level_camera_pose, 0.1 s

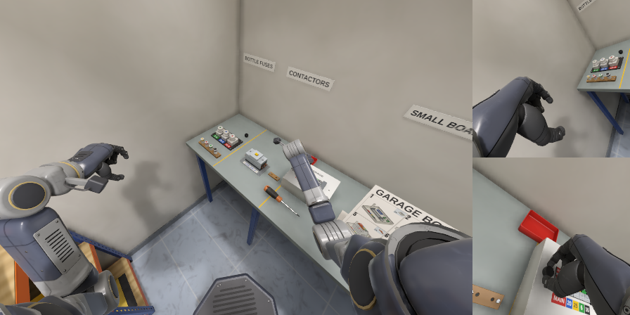R 301 627 505, 3 100 1, 78 -3 62, 7, tips 13 31 124, 15 62 125, 7 45 63, -10 42 56, -22 41 51. L -345 377 308, 0 92 39, 0 39 -92, 32, tips 15 -15 125, 15 -78 126, 7 -44 74, -10 -40 66, -22 -39 59. Base. Camera 724, 0 74 67, 100 0 0
R575657376503600501578497562007t500500500i500500500m500500500r500500500l500500500 L414594327500592539500539408032t500500500i500500500m500500500r500500500l500500500 B500500500

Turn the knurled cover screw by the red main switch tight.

R575657376503600499596497527000t504519493i503480492 L414594327500592539500539408031l501500500
